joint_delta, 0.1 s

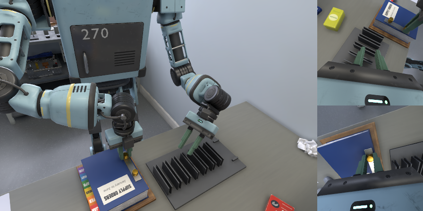R joints 74 18 -91 93 62 -82 -108, 402 -39 815, 0 0 -100, -9 100 0, 18. L joints 25 14 -6 98 53 -82 125, 476 160 848, 29 -65 -71, -92 -40 0, 30. Torso joints 496. Base. Camera 852 -145 1385, -71 35 -61, 39 92 7

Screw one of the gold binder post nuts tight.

R471500539502476472785482 L500500500501500500501500
